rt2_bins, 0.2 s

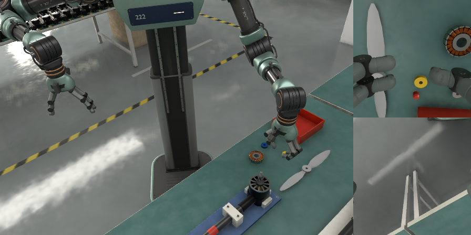R 321 -352 294, 0 0 -100, 0 100 0, 126, tips 0 -75 146, 12 74 147, -12 74 147. L 446 371 105, 0 0 -100, -83 -56 0, 33, tips 0 26 129, 12 -24 131, -12 -25 131. Base. Camera 1121 46 868, -77 -3 -64, 4 99 -10

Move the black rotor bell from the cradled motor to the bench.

0 128 128 128 128 128 128 0 128 128 128 128 128 128 128 128 128 151 107 146 128 128 128 187 128 128 128 128 128 128 128 128 128 128 128 128
